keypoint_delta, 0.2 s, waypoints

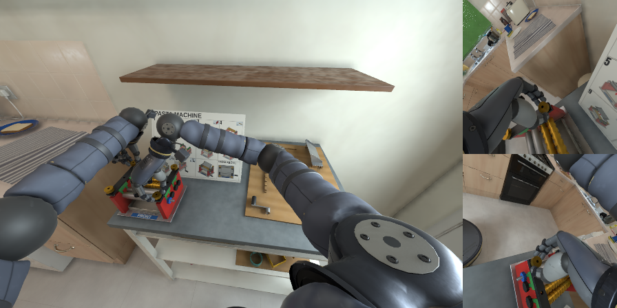R -237 403 301, 0 100 0, -78 0 -62, 20, tips 15 26 125, 24 61 126, 6 62 126, -10 40 66, -21 39 60. L -384 404 452, 0 100 0, 98 0 -20, 21, tips 15 -25 125, 24 -61 126, 6 -60 126, -10 -40 66, -21 -39 59. Base. Head -33 39. Camera 547, 0 63 78, 100 0 0

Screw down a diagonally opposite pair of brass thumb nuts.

R500500500488501490513501510t501513497i499499498m500498498r500500498l500501498 L501501500485499502517499496t501489498i499501499m500501498r500500498l500499499 B500500500 E501500
